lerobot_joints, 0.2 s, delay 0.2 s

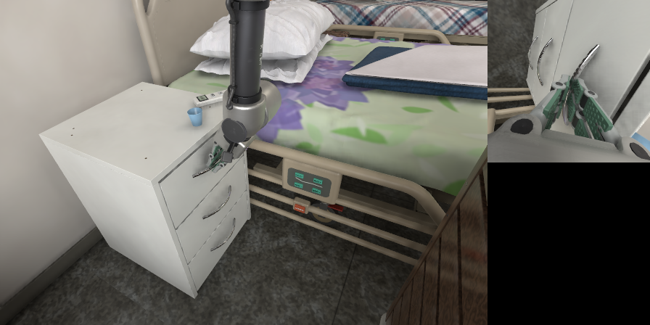R joints 11 79 93 -14 -27 92, 903 -251 95, 56 0 -83, 83 1 56, 11. Camera 514 214 568, 42 -65 -63, -86 -50 -6
{"j1.pos": 11.4, "j2.pos": 79.3, "j3.pos": 93.3, "j4.pos": -13.8, "j5.pos": -26.7, "j6.pos": 92.4, "grip.pos": 9}

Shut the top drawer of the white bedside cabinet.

{"j1.pos": 11.3, "j2.pos": 79.3, "j3.pos": 93.2, "j4.pos": -13.9, "j5.pos": -26.6, "j6.pos": 92.6, "grip.pos": 21}
